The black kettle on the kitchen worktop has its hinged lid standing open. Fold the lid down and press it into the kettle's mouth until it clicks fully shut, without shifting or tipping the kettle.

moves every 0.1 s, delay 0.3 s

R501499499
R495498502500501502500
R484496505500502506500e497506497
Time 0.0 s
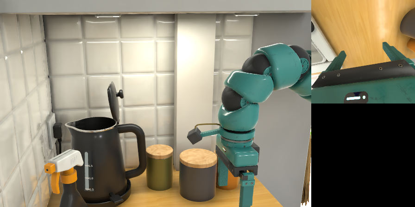C516 R540596396500600500486500599110e594539408

R472492510500503511500e496509495
R462488513500504516460
R459484518500505518460
R461481520500505519460
R466477521500505520500
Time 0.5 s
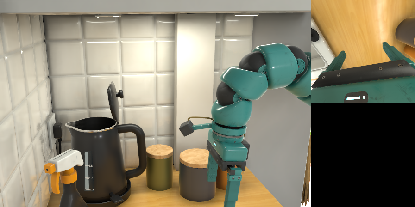C516 R532594399489599500490499599110e592541407

R471475522500505520460
R477473524501505520466
R480471525501504520500
R484470526501504520500
R487470527501504520500
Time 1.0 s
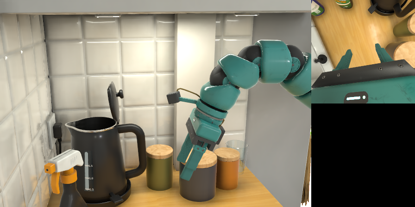C516 R513584410458591502499498600070e593542408

R488468528502503520500
R487465530502503520500
R483464532501502520500
R478464535500501519500
R476465535499500517500
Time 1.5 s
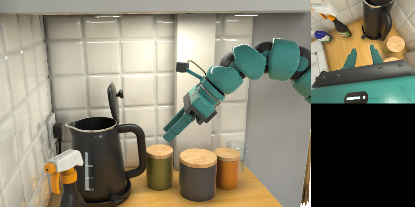C516 R505568425430571506506497600040e599546407

R477467531499499513500
R481471524499499509500e485498528
R486477516499499506500
R492485509
hold
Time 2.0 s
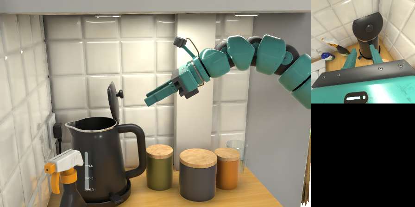C516 R494551442414550506507500600040e596546418

R501497499
hold
hold
hold
hold
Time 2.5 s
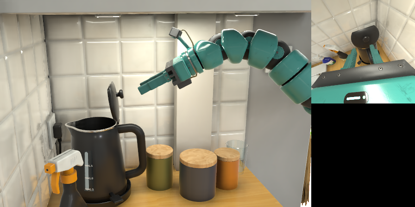C516 R490547445412547505506501600040e592545425

R502498498
R502497498
hold
R502499499
hold
hold
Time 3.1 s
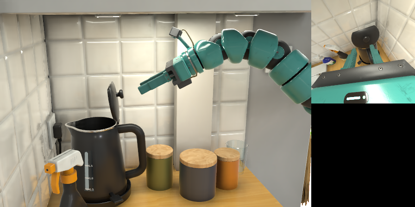C516 R491546445412547505506501600040e592545424

R493501502
R485505506501501500500
R479508509
R478508510501501500500
R481507507
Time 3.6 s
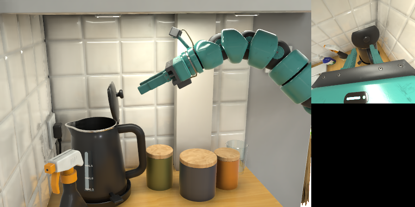C516 R490547445412547505506501600040e591545425

R485503504500500500497
R489501500499500500496
R494500500
R498500500
R500499500500500501497
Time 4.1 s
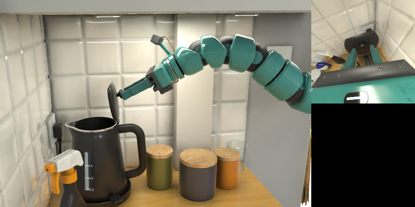C516 R478551449413548507508499600040e585544435

hold
R502498499500500500497
hold
R501498498501500500497
hold
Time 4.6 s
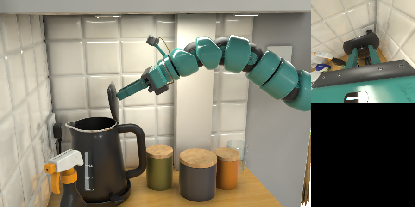C516 R476552450412547507508500600033e583544437

R501499499500500500497
hold
R502499500500500500497
hold
hold
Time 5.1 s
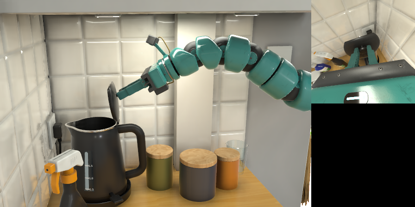C516 R476552450412548508508500600024e583544437

R501498499500500500496
R501498499500500500509
hold
hold
hold
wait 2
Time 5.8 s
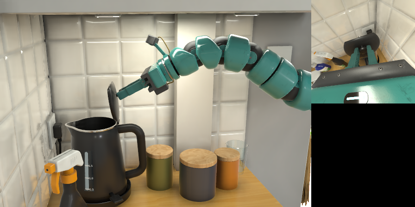C516 R476552450413548507508500600023e583543437

hold
R502499500
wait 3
R498498499
R493498498
R488498498
R485499498
R482501498500499500500
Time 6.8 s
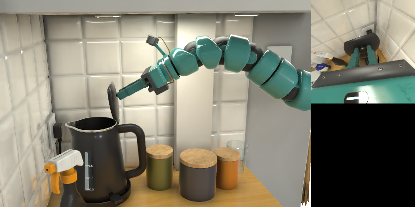C516 R476552450413548507508500600023e583543437

R481504498500499499500
R481507498
R483508498
R485510498500500499500
R487512498
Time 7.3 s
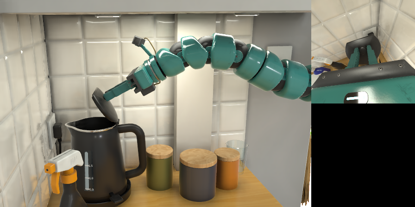C516 R467553449413549507508500600024e576538443

R489512499
R491512499499500500500
R493511499
R495510499
R497509499500500499500e492490501
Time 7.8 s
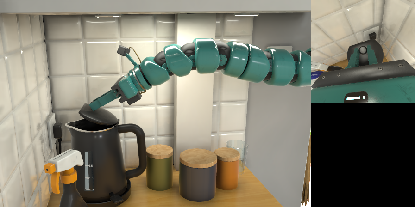C516 R458559449414550507508499600024e569532447

R498507500e494490501
R500505500e496495500
R501505499e498499499
R501506499e499501498
R501507499e498500498
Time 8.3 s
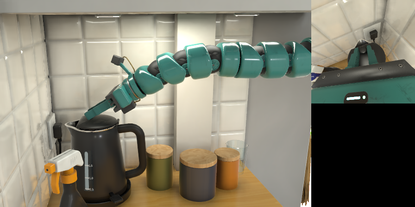C516 R455565449414551506508500600024e566529448

Re498498499
hold
R502502500
R502500500
hold
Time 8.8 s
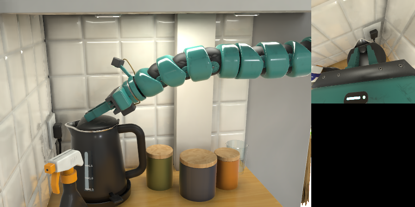C516 R455566448414550507508500600023e566529448

hold
R502499499500500500510
R502499499500500500507
hold
hold
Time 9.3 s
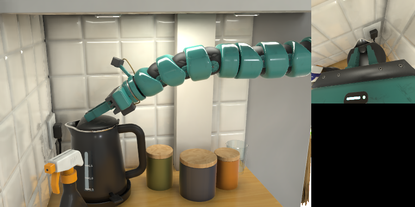C516 R455566448414551506508500600023e566529448

hold
hold
R502496498
R503489498
R508481498e505495503
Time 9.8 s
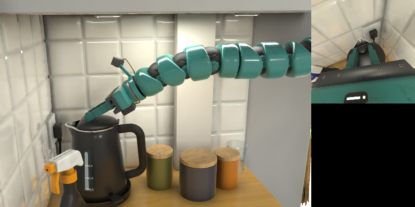C516 R455566449414551507508500600030e566529448

R517476497501500501500e513503502
R525475497501500501540e521513496
R532481495500500501540e525520489
R535485495500500502540e527522483
R537489496501500502540e530518479
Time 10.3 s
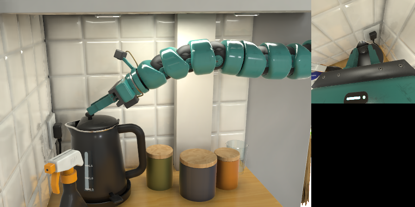C516 R458559449414551507508500600030e569530448

R539492496501500501540e530514473
R538493496500501501540
R532497497500501501523
R523498498e512510477
R512499499
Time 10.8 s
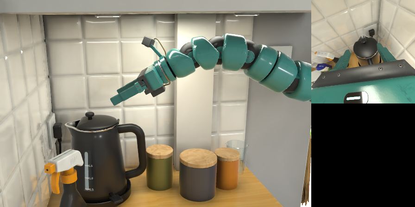C516 R476552447413548506507500600087e585539438

R504500498
hold
R502499498
hold
hold
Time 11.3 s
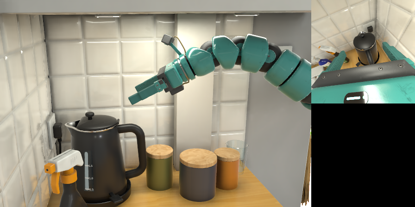C516 R486551446412547507508500600110e592543428

hold
hold
R501498499
hold
hold
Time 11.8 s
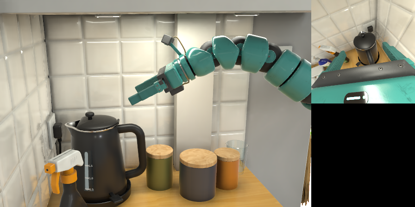C516 R486551446412548507508500600110e592543428

hold
hold
hold
hold
hold
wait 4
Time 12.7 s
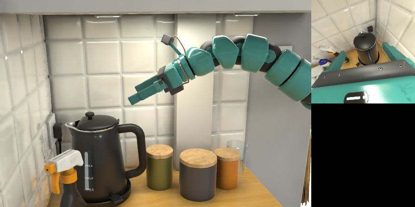C516 R486551446412548507508500600110e592543428

done
